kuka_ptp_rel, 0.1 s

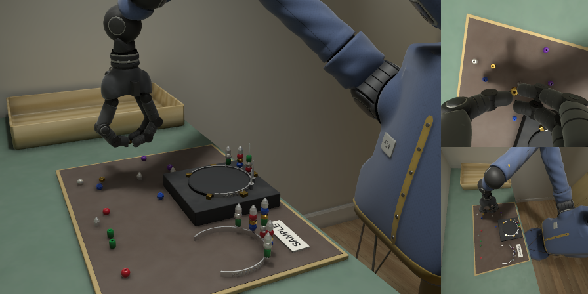R joints 137 25 -124 101 -71 38 -44, 752 -134 879, 1 0 -100, -92 -40 -1, 3, tips 0 -14 158, 15 13 159, -15 9 159. Torso joints 336. Base. Camera 767 856 1262, -20 -91 -37, -98 22 0

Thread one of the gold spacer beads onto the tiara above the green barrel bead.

PTP_REL {A1 0.58, A2 0.45, A3 1.61, A4 2.41, A5 -0.22, A6 0.10, A7 2.43}
GRIP(0.3)
